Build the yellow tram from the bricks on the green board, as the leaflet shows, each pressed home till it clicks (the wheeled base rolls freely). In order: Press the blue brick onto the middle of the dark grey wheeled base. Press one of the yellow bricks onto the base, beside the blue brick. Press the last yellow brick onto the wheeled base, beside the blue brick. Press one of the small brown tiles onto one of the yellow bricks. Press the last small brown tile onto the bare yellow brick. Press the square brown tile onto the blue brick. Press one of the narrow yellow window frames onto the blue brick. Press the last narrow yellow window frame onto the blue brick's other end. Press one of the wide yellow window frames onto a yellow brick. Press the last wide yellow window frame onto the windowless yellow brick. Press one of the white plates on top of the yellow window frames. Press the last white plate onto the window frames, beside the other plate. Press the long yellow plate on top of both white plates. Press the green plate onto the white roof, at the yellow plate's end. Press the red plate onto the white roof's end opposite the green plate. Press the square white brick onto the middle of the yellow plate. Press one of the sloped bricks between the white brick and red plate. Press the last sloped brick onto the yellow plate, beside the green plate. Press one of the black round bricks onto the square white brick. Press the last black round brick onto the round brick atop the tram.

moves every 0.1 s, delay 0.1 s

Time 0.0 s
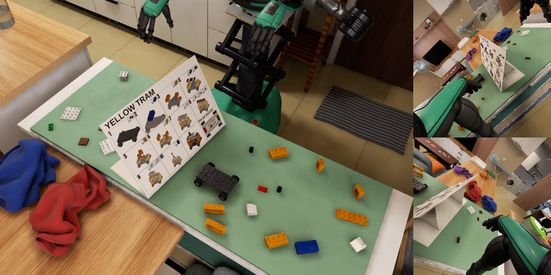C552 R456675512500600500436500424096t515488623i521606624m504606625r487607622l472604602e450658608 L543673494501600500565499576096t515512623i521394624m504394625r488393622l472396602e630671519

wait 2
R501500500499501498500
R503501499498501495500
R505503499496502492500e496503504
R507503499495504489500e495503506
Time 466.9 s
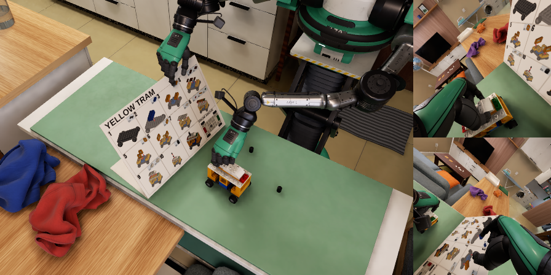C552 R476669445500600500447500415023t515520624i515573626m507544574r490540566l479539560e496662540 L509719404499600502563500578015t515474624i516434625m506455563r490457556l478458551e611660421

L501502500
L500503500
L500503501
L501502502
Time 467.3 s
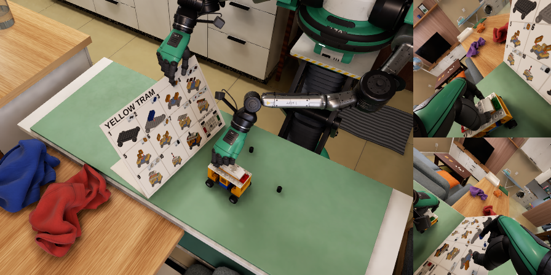C552 R476669445500600500447500415023t515520624i515573626m507544574r490540566l479539560e496662540 L510719404499600502563500578015t515474624i516433625m506455563r490457556l478458551e611661421

L502502502
hold
hold
L500501500
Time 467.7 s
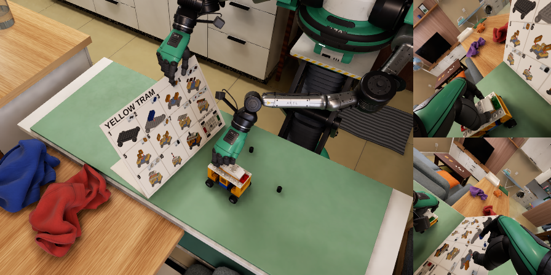C552 R476669445500600500447500415023t515520624i515573626m507544574r490540566l479539560e496662540 L510720404498600502563500578015t515474624i516433625m506455563r490457556l478458551e612661421

hold
hold
hold
L500502500t503472490i504529489
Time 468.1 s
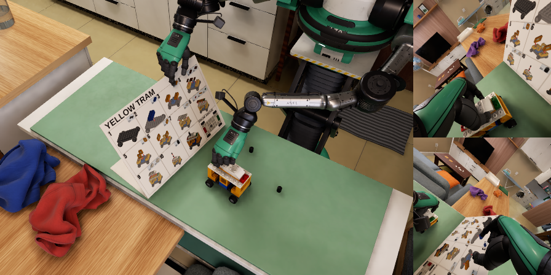C552 R476669445500600500447500415023t515520624i515573626m507544574r490540566l479539560e496662540 L510720404499600502563500578015t515474624i516434625m506455563r490457556l478458551e612661421

L501503500t504470489i505530488
L501505500i502531487
L501507500t500470489
L501508500
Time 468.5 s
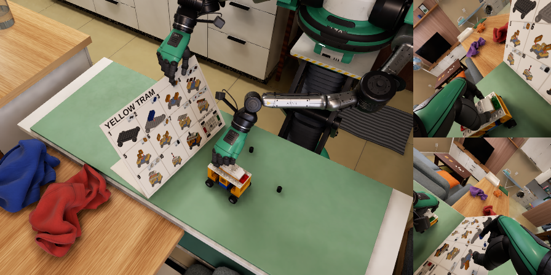C552 R477669445500600500447500415023t515520624i515573626m507544574r490540566l479539560e496662540 L510720404498600501563500578015t515474624i516434625m506455563r490457556l478458551e612661421

L501510500
L500511500
L501512500
L501514499
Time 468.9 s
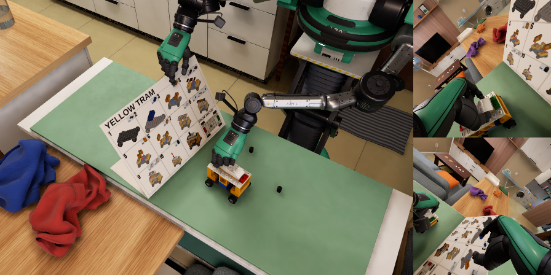C552 R477669445500600500447500415023t515520624i515573626m507544574r490540566l479539560e496662540 L510721404498600501563501578014t515473624i516434625m506455563r490457556l478458551e612662421

L501515499
L502515499
hold
hold
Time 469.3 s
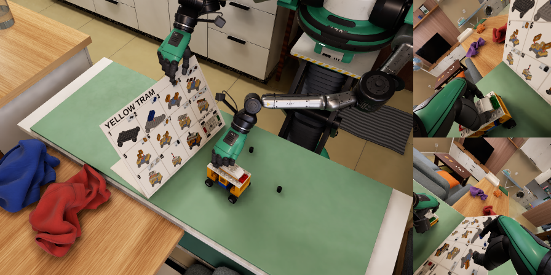C552 R477669445500600500447500415023t515520624i515573626m507544574r490540566l479539560e496662540 L510722404497600501563501578015t515474624i516434625m506455563r490457556l478458551e612662422

hold
L501508499
L501504500
L500499500
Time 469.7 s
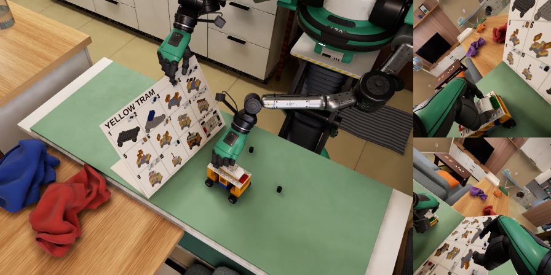C552 R477669445500600500447500415023t515520624i515573626m507544574r490540566l479539560e496662540 L510721404498600501563500578015t515474624i516434625m506455563r490457556l478458551e612662422

L500496500t502477493i503524492
L500496501t501492498i501508498
L500496501t500501500i500499500
Li499499500
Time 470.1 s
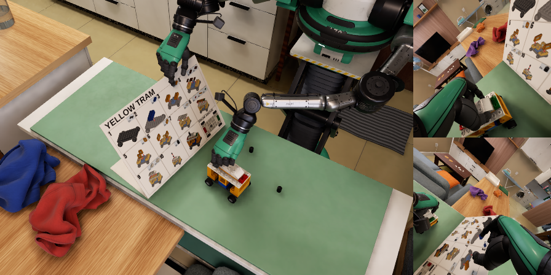C552 R476669445500600500447500415023t515520624i515573626m507544574r490540566l479539560e496662540 L510720404499600502563500578017t515475624i517433626m506455563r490457556l478458551e612662421

Lt500501500i499498500
Lt500501500i500498500
Lt500505500i500495500m500501502r500501501l500501501
Lm500501505r500501502l500500503
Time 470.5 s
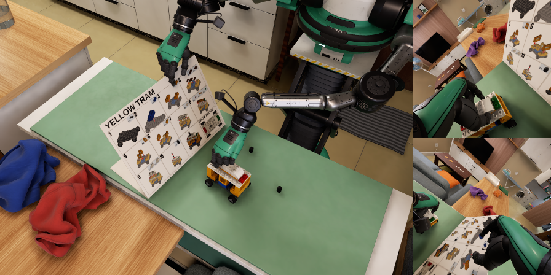C552 R476669445500600500447500415023t515520624i515573626m507544574r490540566l479539560e496662540 L509720404499600502563500578021t515478624i516430626m506455563r490457556l478458551e611661421

Lt500503500i499497500m500501506r500502506l500501504
Lm500500506r500501504l501502506
L501499500t500499500m500500506r501503504
L501494500m500501505r500502503l501501502
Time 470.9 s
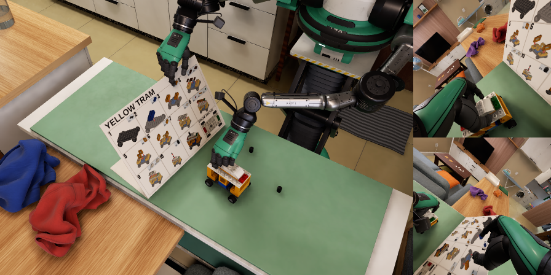C552 R476669445500600500447500415023t515520624i515573626m507544574r490540566l479539560e496662540 L510720404499600502563500578024t515481624i515427626m506456570r490460561l478460557e612661421

L500488500r500501503l500500502
L500485500m500500502r500500502e500488495
L500485500e500487495
L502482500r500499502e501489494
